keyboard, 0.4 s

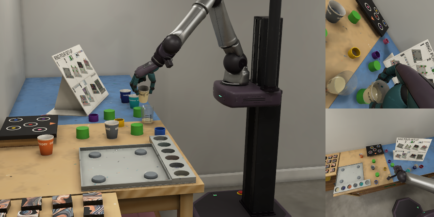R -80 436 1946, -5 96 29, -98 1 -18, 41, tips 15 18 125, 23 73 125, 6 73 125, -10 42 57, -22 41 52. Base. Camera 1399, 0 25 97, 100 -1 0

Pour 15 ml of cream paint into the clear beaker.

> a81 f15 w58 k7 e9 x15
